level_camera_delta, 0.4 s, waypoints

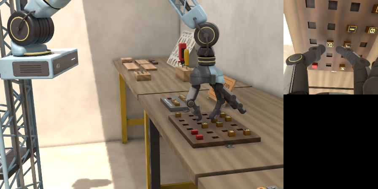R 214 352 1142, 0 100 0, 98 0 19, 26, tips 0 -26 176, 30 125 157, 0 23 178, -30 124 157. Camera 402, -1 23 97, 100 3 0

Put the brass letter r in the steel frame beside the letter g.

R500524500500500500501t500501500i500500500m500500500r500499501
